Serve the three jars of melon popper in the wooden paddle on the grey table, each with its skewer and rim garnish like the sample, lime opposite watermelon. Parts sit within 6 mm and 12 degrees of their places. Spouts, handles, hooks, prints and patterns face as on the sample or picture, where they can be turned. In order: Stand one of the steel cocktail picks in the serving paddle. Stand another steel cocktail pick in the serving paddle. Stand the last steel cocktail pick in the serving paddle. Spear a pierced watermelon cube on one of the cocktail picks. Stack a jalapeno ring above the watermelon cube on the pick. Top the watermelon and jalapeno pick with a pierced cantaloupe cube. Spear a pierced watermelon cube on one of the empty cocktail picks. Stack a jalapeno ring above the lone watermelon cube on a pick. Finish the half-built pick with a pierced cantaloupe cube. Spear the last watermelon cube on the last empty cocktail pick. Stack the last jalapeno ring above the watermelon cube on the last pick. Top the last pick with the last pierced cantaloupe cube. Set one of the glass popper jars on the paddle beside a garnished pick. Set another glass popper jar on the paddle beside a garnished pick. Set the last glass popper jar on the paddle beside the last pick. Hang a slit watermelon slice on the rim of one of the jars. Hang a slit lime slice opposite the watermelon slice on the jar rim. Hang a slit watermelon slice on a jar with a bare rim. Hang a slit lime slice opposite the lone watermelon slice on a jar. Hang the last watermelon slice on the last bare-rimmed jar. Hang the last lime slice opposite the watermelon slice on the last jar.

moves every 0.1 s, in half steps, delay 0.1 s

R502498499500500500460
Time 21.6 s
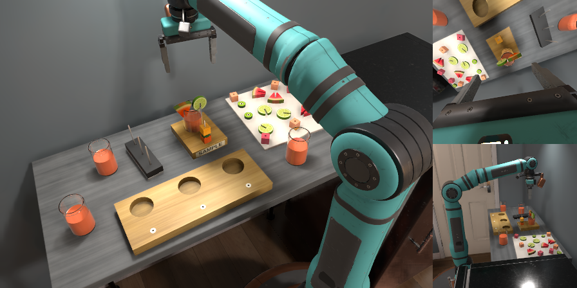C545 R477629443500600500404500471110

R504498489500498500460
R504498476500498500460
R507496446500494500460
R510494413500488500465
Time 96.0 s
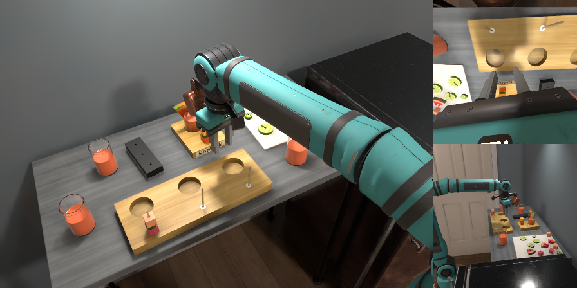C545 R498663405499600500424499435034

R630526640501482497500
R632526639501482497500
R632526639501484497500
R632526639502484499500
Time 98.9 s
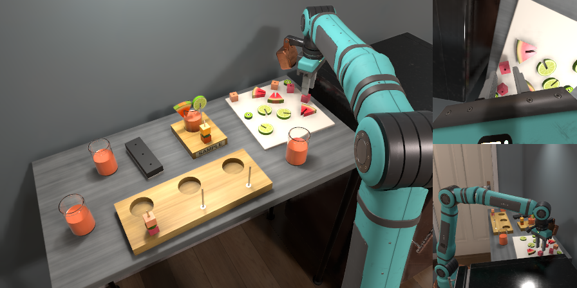C545 R566679480500600500443500418034

R497536499
R499534498
R498530496500502500500
hold
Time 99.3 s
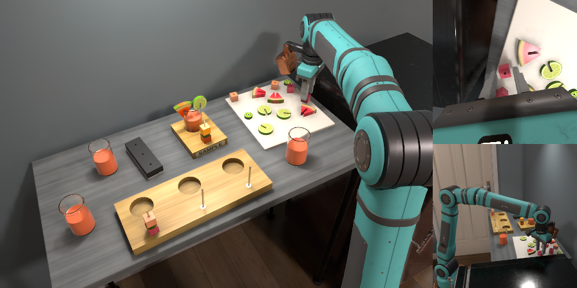C545 R565684480500600500443500418034

R499508498
hold
hold
hold
R499498498500500500485
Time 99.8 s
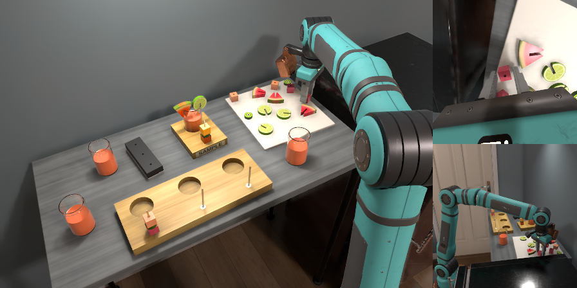C545 R565686480500600500442500418034

hold
hold
hold
R498494496
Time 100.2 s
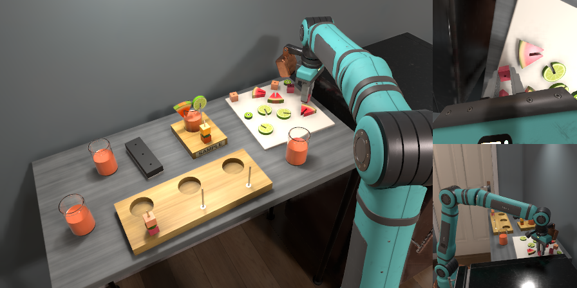C545 R565686480500600500442500418022

R498482496500500500497
R499464494
R491446486
R479436470502502499500
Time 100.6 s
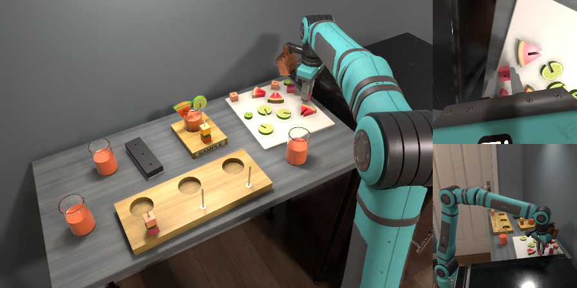C545 R565684479500600500442500418021

R454436440502506499500
R428440410500508500500
R407446385500512500500
R395452368500514500500
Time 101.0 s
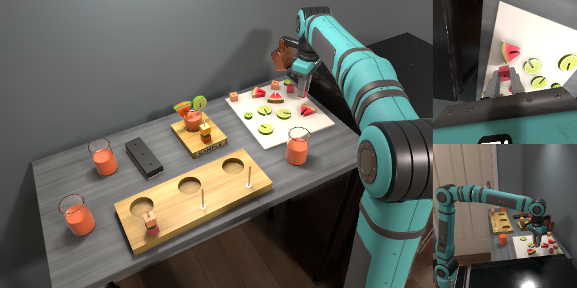C545 R559675471500600500440500420021

R392460361500516500500
R388464358500518500500
R388466358501518502500
R387466356499520503500
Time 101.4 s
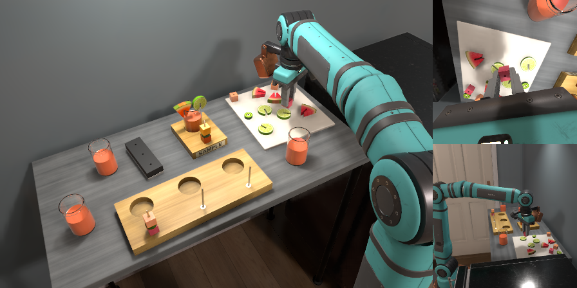C545 R543669451500600501434501425021

R389468356499520503500
R389468356498522501500
R387468356498522501500
R387468356498522501500
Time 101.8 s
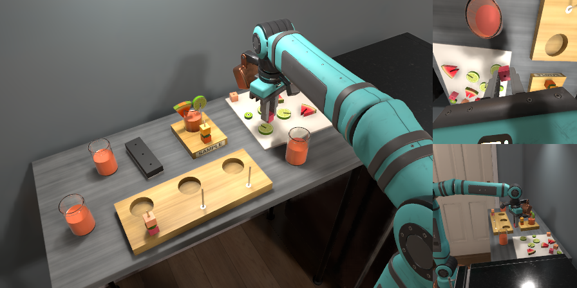C545 R526664430500600501426501432021

R387466356498520501500
R387466356499520503500
R387466356501520502500
R387468356501518502500
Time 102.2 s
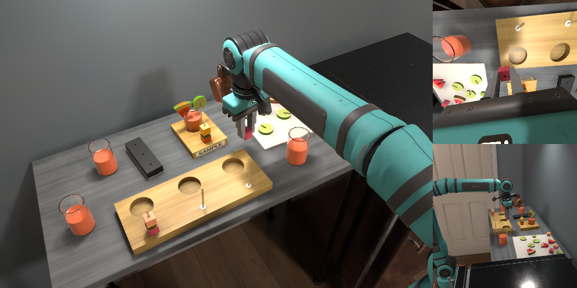C545 R509659408500600501419501441021

R390468357498518501500
R393468363498516501500
R403472375498512501500
R415476392498510501500
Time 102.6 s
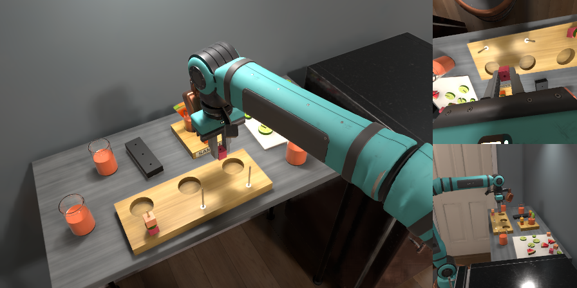C545 R493655387501600501414501448021

R436480417
R454484440
R474490464499502503500
hold
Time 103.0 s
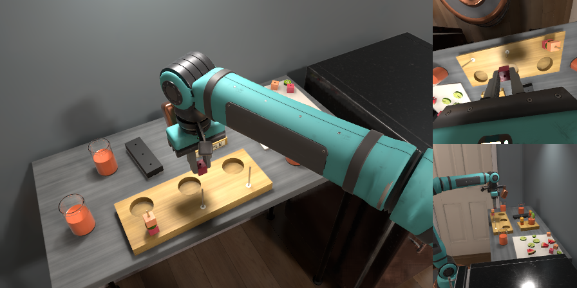C545 R483652375501600501413501451021

hold
hold
hold
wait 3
R502498499
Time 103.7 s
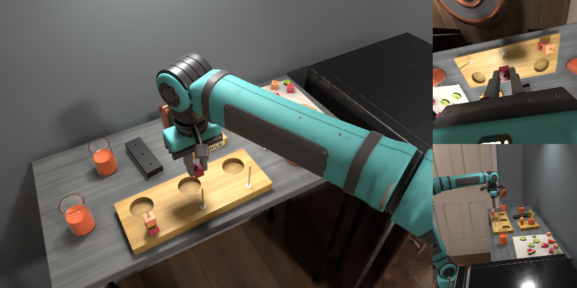C545 R482652374500600500413500452021

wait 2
R508508489
R513522481500498500500
R516536477500496500500
R511546481
R508548489
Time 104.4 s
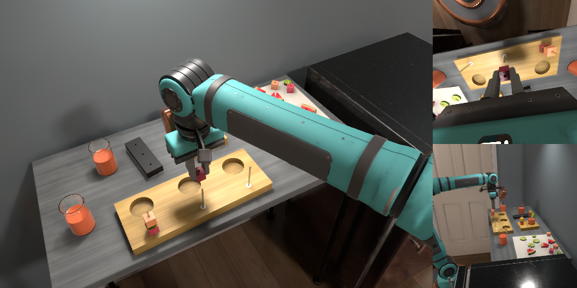C545 R484655372500600500413500451021

R504544494
R503538496
R501532497
hold
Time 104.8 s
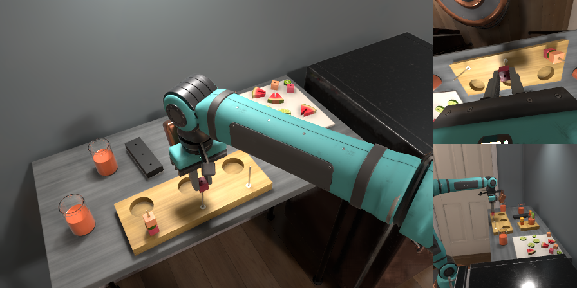C545 R484662371500600500413500450021

hold
R502504499
hold
hold
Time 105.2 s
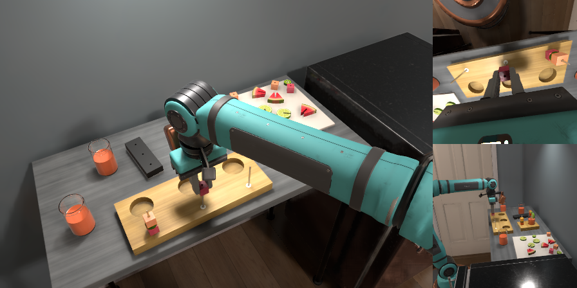C545 R484664371500600500413500450021

hold
R500516500
R500532500
R498554501
R497568504
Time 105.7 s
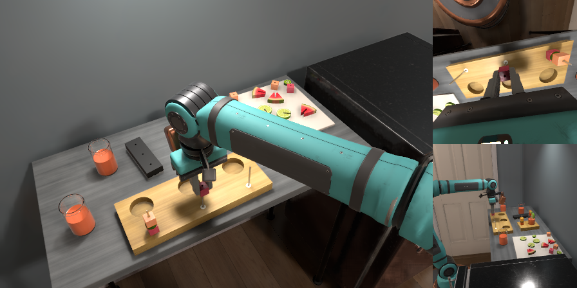C545 R484666371500600500413500450021

R497574504500498500500
R497574504
R499562503
R498546501
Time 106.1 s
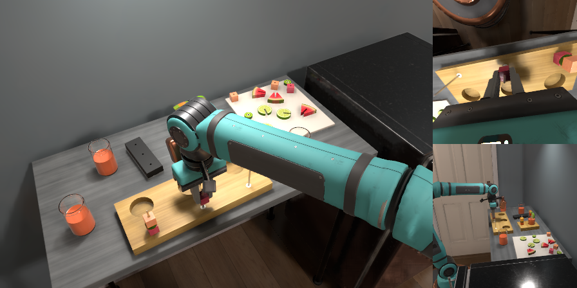C545 R484676371500600500414500449021

hold
R500512500
hold
hold
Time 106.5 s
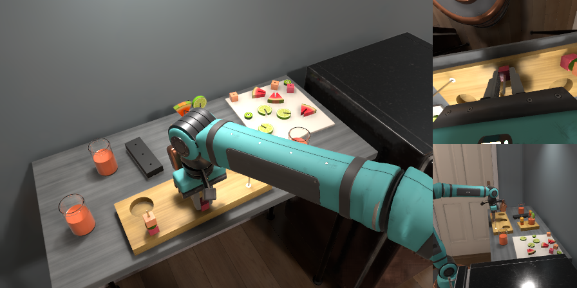C545 R483681372500600500414500449021

hold
R501500497500500500513
hold
hold
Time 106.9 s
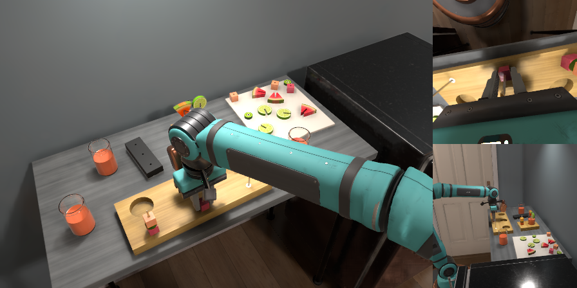C545 R483682372500600500414500449034

hold
R502488499
R502472499
R502444499
R502410499
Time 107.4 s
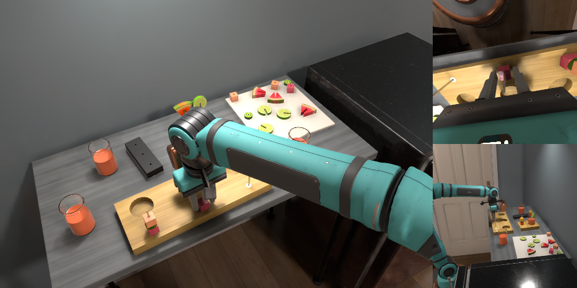C545 R484680372500600500414500449034

R502388499
R504382498
R504396503
R507420510
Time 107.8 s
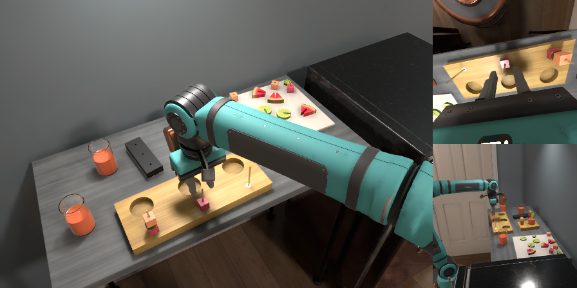C545 R484665372500600500414500449034

R514446535499502498500
R527470567
R540490603
R551504631
